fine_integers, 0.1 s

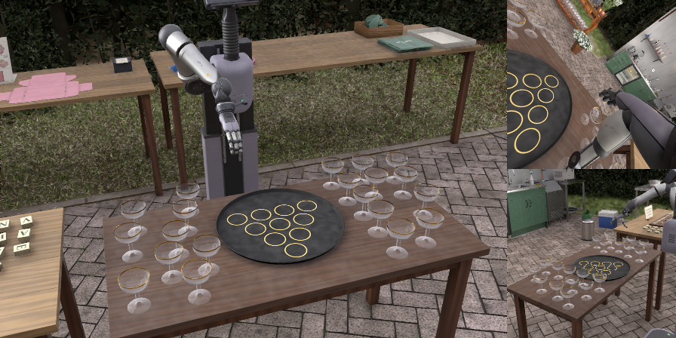R 541 -104 314, 0 -2 -100, 100 4 0, 81, tips 13 -31 89, 18 110 90, 3 111 91, -11 111 88. Base. Camera 2038 -387 1055, -85 20 -48, 24 97 -3
54131,-10373,31373,21630,22620,-234,8060,1274,-3085,8917,1780,10961,9009,316,11063,9076,-1071,11107,8796,0,0,0

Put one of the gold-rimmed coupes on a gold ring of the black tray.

53111,-13487,25959,20580,23396,-662,8060,1264,-3106,8897,1772,10965,9003,324,11014,9122,-1064,11117,8790,0,0,0
